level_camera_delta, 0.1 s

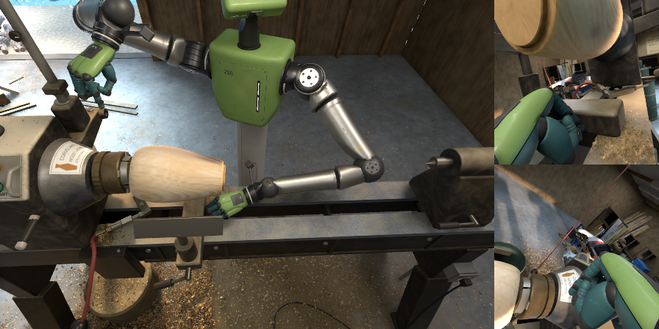R -359 390 528, -15 97 -20, -41 -25 -88, 0, tips 21 44 80, 17 47 124, 6 43 75, -10 40 67, -22 39 60. L -128 789 474, -74 67 4, 56 58 59, 0, tips 21 -44 80, 18 -46 124, 7 -44 74, -10 -40 66, -22 -39 60. Camera 812, 1 76 65, 100 -1 0

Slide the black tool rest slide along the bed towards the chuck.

R499500500t501500500i500500500m500499500r501500501l500500500 L490498500500500501500t500500500i497480504m500500500r500500500l500500500
